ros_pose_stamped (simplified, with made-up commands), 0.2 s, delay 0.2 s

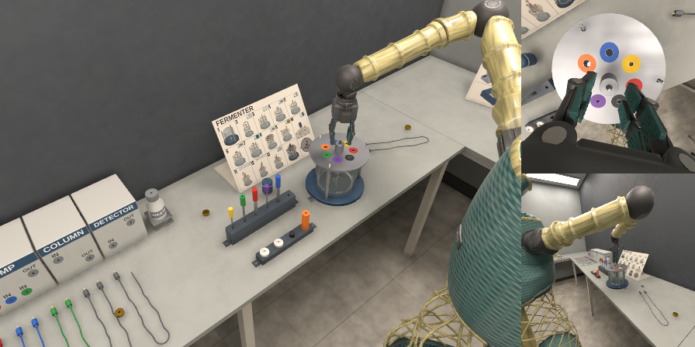R 554 -447 244, 0 0 -100, -97 -26 0, 46. Base. Camera 426 694 1112, 26 -68 -68, -94 -33 -3
pose: {position: {x: 0.5536, y: -0.4468, z: 0.2438}, orientation: {x: 0.794, y: -0.607, z: -0.001, w: 0.001}}
gripper: {position: 0.0462}
base: {forward: 0.0000, left: 0.0000, turn_left: 0.000}

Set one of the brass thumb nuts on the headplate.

pose: {position: {x: 0.6148, y: -0.3992, z: 0.2612}, orientation: {x: 0.794, y: -0.608, z: -0.002, w: 0.001}}
gripper: {position: 0.0486}
